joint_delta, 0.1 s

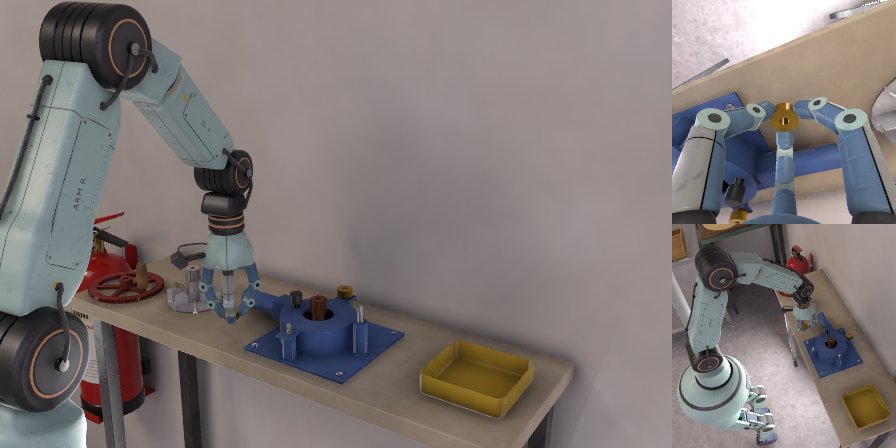R joints -9 15 114 -2 44 -29, 417 67 46, 0 -1 -100, 77 64 -1, 21, tips 0 -18 146, 17 9 146, -16 10 146. Torso joints 296. Base. Camera -453 -739 606, 78 53 -32, 56 -83 0

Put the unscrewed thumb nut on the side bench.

R491519506505473618485t500513493i481490489m518490489 B500500500
